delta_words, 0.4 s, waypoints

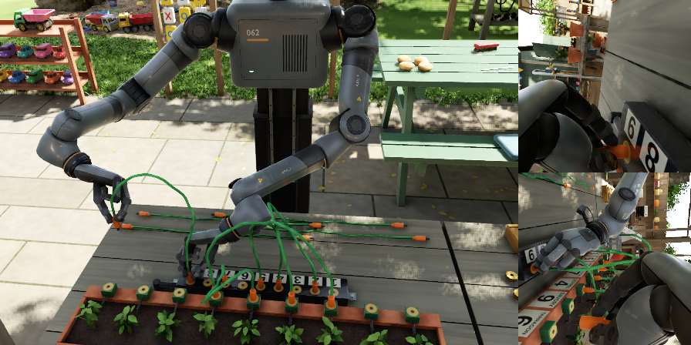R -363 647 797, 20 69 -70, 98 -11 17, 5, tips 16 35 124, 24 58 125, 6 54 125, -14 43 56. L -203 823 781, -38 72 -58, 90 15 -41, 3, tips 14 -36 123, 24 -56 125, 6 -56 125, -14 -43 57. Base. Camera 879, -2 56 83, 100 4 0

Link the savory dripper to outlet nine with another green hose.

R right 0 close 5t503520494i499488496m500491496r500500500 L right 1 tipaway 0 open 8t503506500i501490499m500490499r500501508 B500500500
